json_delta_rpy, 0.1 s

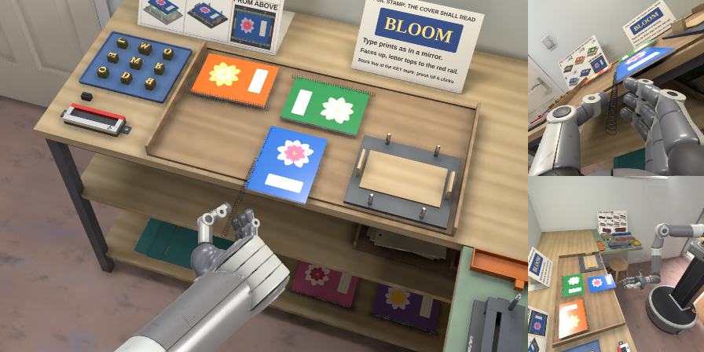R 722 -6 18, 100 3 0, 2 -82 -57, 26, tips 0 -26 176, 30 20 178, 0 24 179, -30 20 178. Base. Camera -32 -344 1303, 56 19 -81, 32 -95 -1

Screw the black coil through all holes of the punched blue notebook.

{"arm": {"position": {"x": -0.3, "y": -0.3, "z": -0.2}, "rotation": {"roll": -11.3, "pitch": -0.3, "yaw": 0.2}, "grip": 0.19}}
